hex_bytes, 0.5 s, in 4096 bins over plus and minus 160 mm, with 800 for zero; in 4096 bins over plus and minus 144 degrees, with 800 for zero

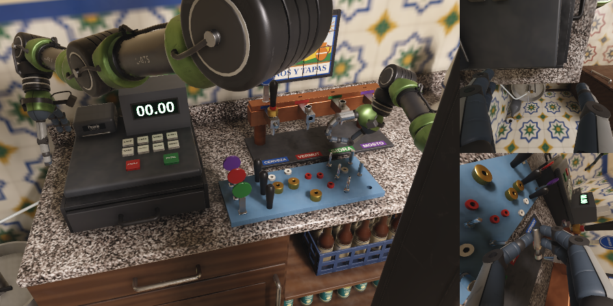R 283 637 922, -88 47 1, -45 -84 30, 8, tips 0 -13 145, 12 13 147, -12 13 146. L -478 538 785, 0 100 0, 9 0 -100, 126, tips 0 75 145, 12 -74 147, -12 -74 147. Base. Camera 1687, -2 60 80, 100 4 0

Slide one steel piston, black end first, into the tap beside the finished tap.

7398E78AC8F78386E7FFF8008008008008008008008008007F77F8801800800800000800800800800800800800800800800800800
